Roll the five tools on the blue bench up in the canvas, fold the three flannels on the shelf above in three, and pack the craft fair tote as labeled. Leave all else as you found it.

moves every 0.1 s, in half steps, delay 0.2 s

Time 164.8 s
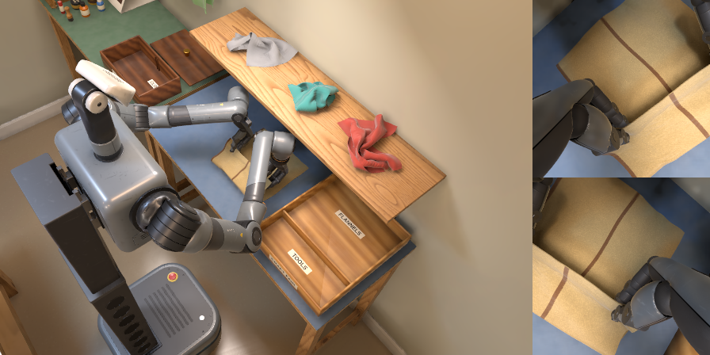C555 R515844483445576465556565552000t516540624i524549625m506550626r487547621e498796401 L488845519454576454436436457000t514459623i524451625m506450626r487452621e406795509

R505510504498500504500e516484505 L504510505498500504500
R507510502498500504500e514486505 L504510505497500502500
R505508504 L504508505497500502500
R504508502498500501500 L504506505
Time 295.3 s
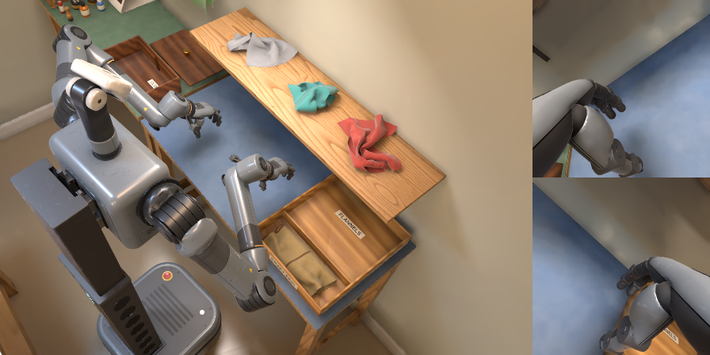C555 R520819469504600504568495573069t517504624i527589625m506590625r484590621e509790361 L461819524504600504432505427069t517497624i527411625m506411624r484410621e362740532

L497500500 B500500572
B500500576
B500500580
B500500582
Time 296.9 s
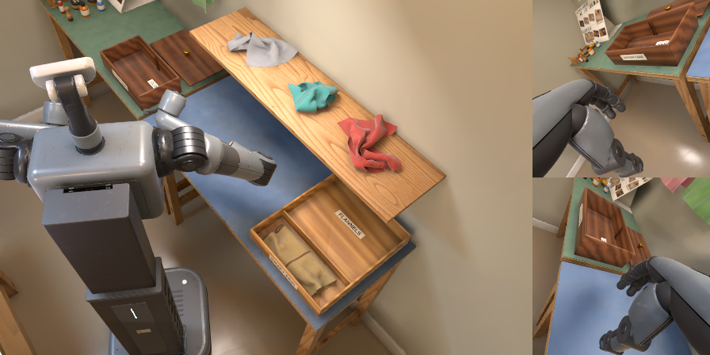C555 R428819534499600505483495598069t517504624i527589625m506590625r484590621e508790459 L349819521500600506516505401069t517497624i527411625m506411624r484410621e283740447

B500500546
R503500500 B500500539
L501500502 B500500532
B500500524
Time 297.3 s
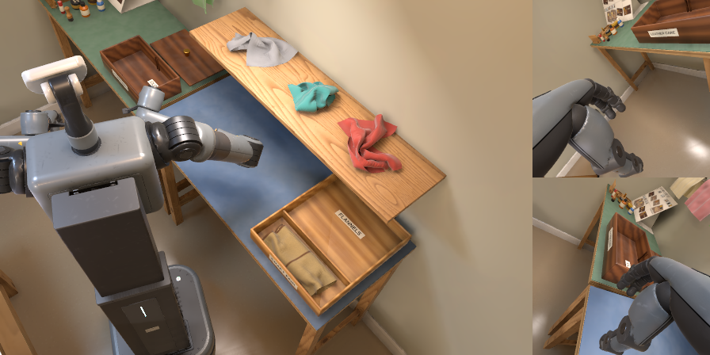C555 R408819536499600505468495594069t517504624i527589625m506590625r484590621e498790475 L332819510499600505532506405069t517497624i527411625m506411624r484410621e278740426

R502500499 L503498500 B500500516
R503500500500502500500 L504498502 B500500508
R503500500 B496500502
B487500499
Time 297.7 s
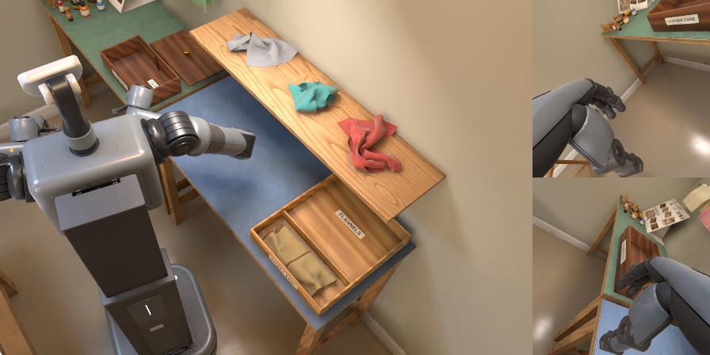C555 R398819535498600505460495592069t517504624i527589625m506590625r484590621e493790482 L324819503498600505540506408069t517497624i527411625m506411624r484410621e277740416

B474500499
B462500499
B451500500
B443500500
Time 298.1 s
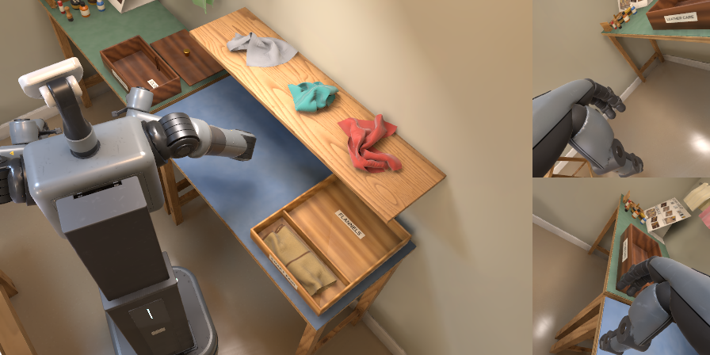C555 R400820532498600504461496592069t517504624i527589625m506590625r484590621e495790477 L326820500499600505540505408069t517497624i527411625m506411624r484410621e279740411

B438500500
B436500500
B436500500
B440500501
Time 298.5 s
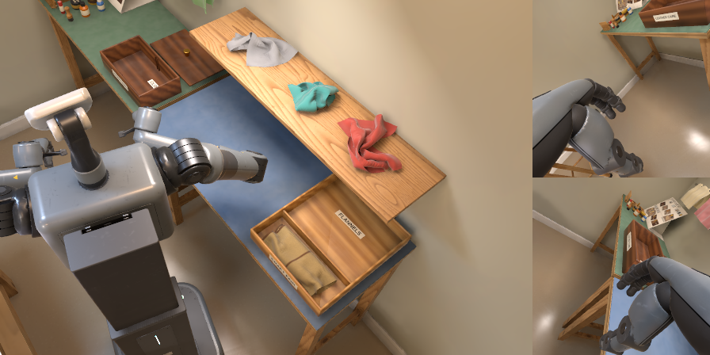C555 R410819509498600505461495592069t517504624i527589625m506590625r484590621e504790456 L336819477498600505540506408069t517497624i527411625m506411624r484410621e289740390

B446500501
B454500500
B465500500
B477500500
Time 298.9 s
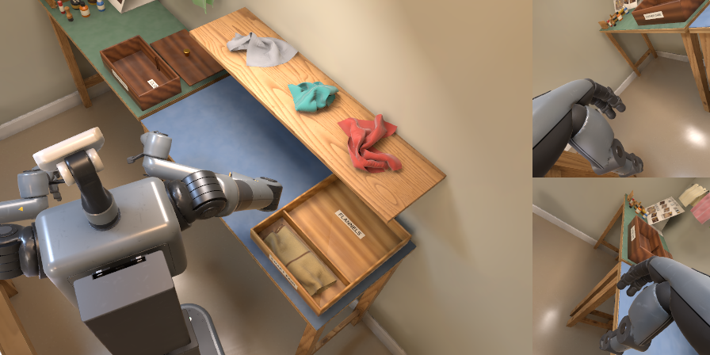C555 R421819482498600505461494592069t517504624i527589625m506590625r484590621e517790427 L347819450498600506540506408069t517497624i527411625m506411624r484410621e301740361

hold
B499500496
B501500490
B500500480
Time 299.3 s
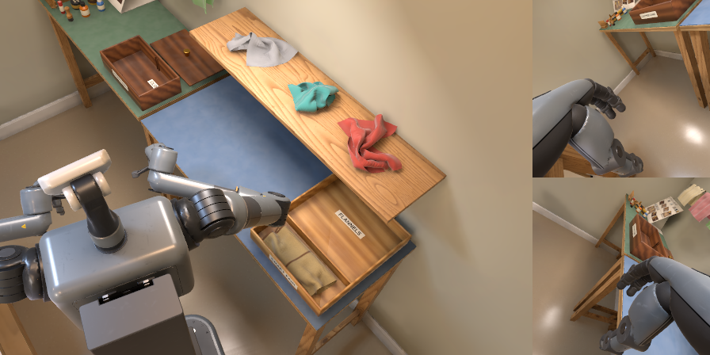C555 R424819475498600505461494592069t517504624i527589625m506590625r484590621e519790422 L351818443498600506540506408069t517497624i527411625m506411624r484410621e303740356

B500500472
R506496495 B500500464
B500500457
B500500450
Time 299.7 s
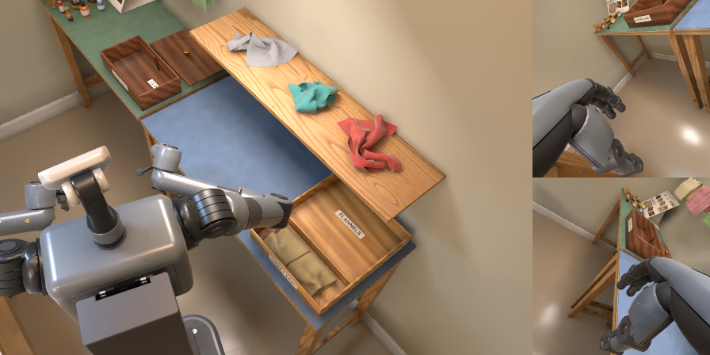C555 R432819476499600505466495594069t517504624i527589625m506590625r484590621e524790415 L356819449499600505534506406069t517497624i527411625m506411624r484410621e304740366

R500502503 L501502504 B500500444
B500500440
B500500434
B500500429
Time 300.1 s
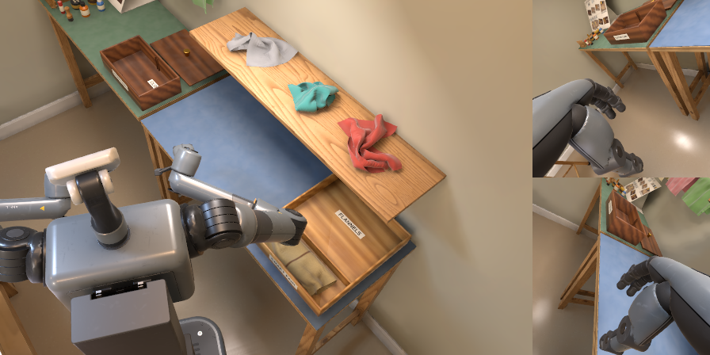C555 R451819475499600505481495598069t517504624i527589625m506590625r484590621e534790400 L372819460500600505519505402069t517497624i527411625m506411624r484410621e309740387

R502500499 B500500424
Re505494504 B500500420
L502500499 B500500417
B500500415
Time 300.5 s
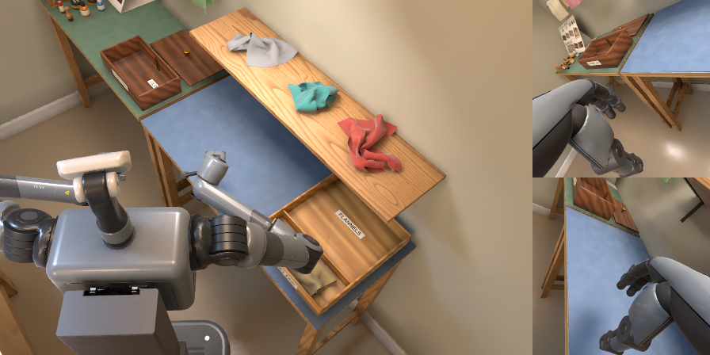C555 R478819468500600505502495600069t517504624i527589625m506590625r484590621e543789377 L398819470501600505498505400069t517497624i527411625m506411624r484410621e320740414

B500500415
B500500414
B500500415
B500500416
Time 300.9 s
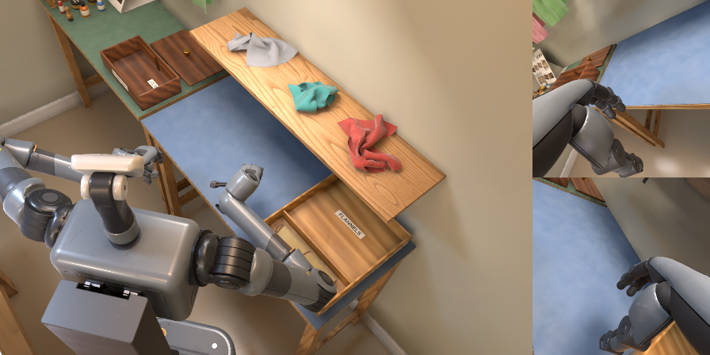C555 R503819456501600505524495597069t517504624i527589625m506590625r484590621e547789356 L425819476502600505476505403069t517497624i527411625m506411624r484410621e334740434

B500500419
B500500421
B500500426
B500500430
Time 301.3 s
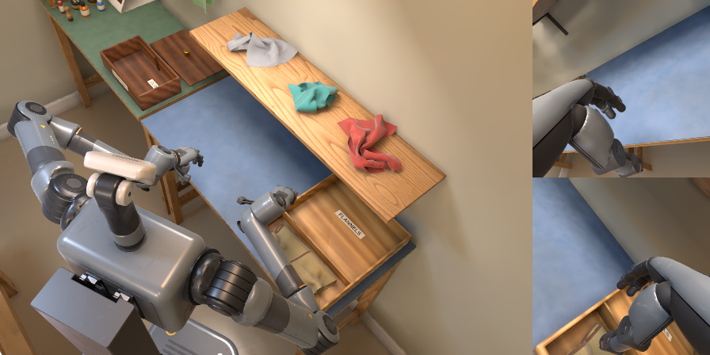C555 R530819433503600504550495587069t517504624i527589625m506590625r484590621e543789322 L460819473503600504450505413069t517497624i527411625m506411624r484410621e365740461

B500500435
L498500501 B500500441
B500500447
B500500454
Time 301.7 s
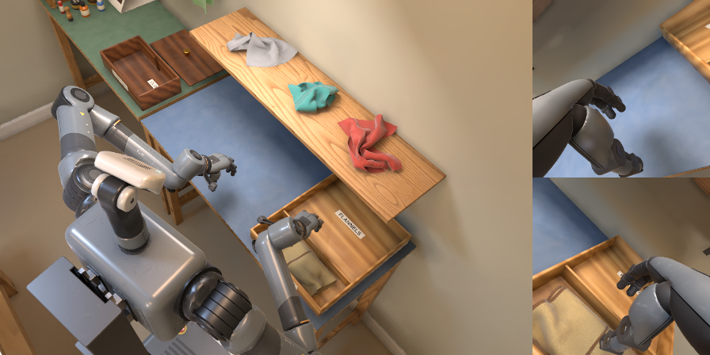C555 R543819415503600504565495576069t517504624i527589625m506590625r484590621e538789306 L482819467504600504436505424069t517497624i527411625m506411624r484410621e383740470

R498500501 B500500461
B500500469
L498500501 B500500476
B500500485
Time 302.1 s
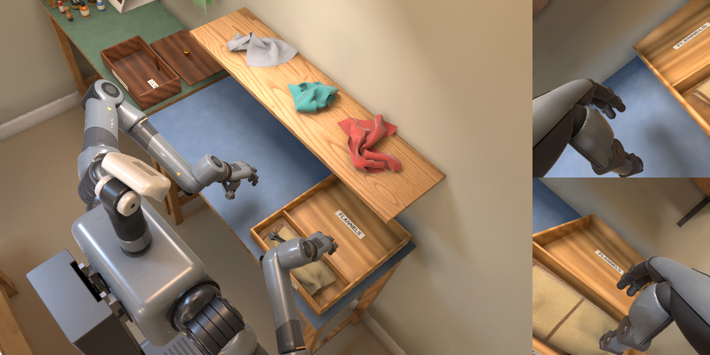C555 R552819397504600503576495565069t517504624i527589625m506590625r484590621e529789289 L499819458504600503425505435069t517497624i527411625m506411624r484410621e403740477

R500498503 L497500502 B500500493
hold
R498500501
hold
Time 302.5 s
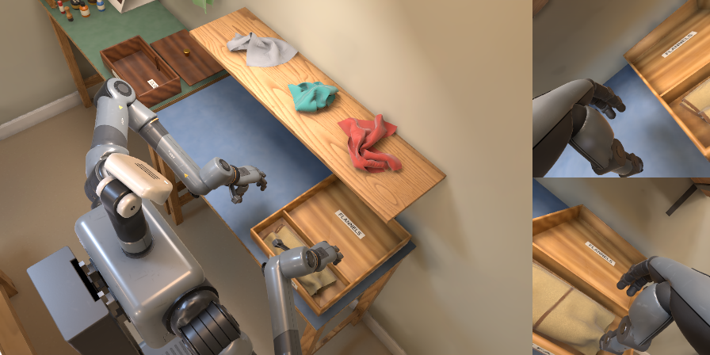C555 R554819393504600503578495562069t517504624i527589625m506590625r484590621e528789287 L504819456505600503422506438069t517497624i527411625m506411624r484410621e407740478

hold
hold
Le493518498
Le484536495
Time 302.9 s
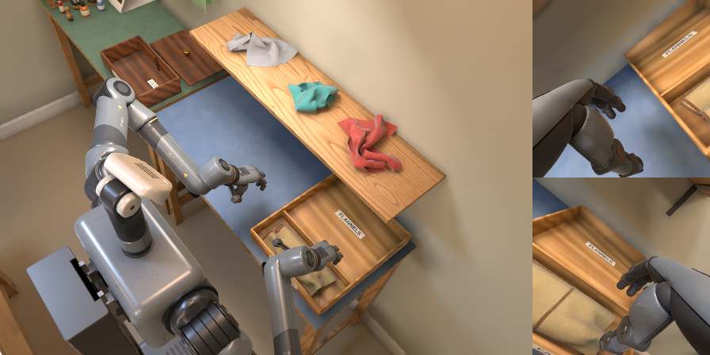C555 R553819393504600503578495562069t517504624i527589625m506590625r484590621e528789287 L503819456505600503422506438069t517497624i527411625m506411624r484410621e406740478

L500500500e478550491
Le476556488
L500500500e476558485
L502500499e477562483
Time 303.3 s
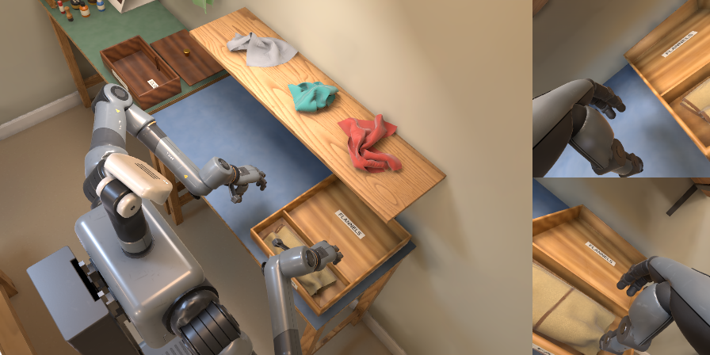C555 R553819393504600503578495562069t517504624i527589625m506590625r484590621e528789287 L503819456504600503422505438069t517497624i527411625m506411624r484410621e403746477

Le479564479
Le479570473
L502498499e479574469
Le482574463
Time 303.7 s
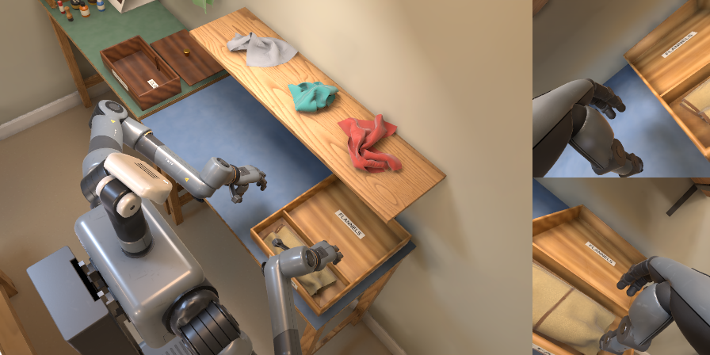C555 R553819393504600503578495562069t517504624i527589625m506590625r484590621e528789287 L503819456504600503422505438069t517497624i527411625m506411624r484410621e398759473

L502498499502500499500e485576456
Le489578448
Le492580440
Le498580434
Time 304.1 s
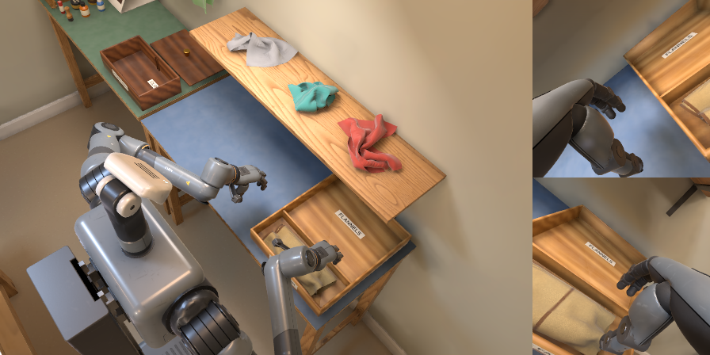C555 R553819393504600503578495562069t517504624i527589625m506590625r484590621e528789287 L503819456505600503422505438069t517497624i527411625m506411624r484410621e394779462

Le502574433
Le503546455
hold
L501498502
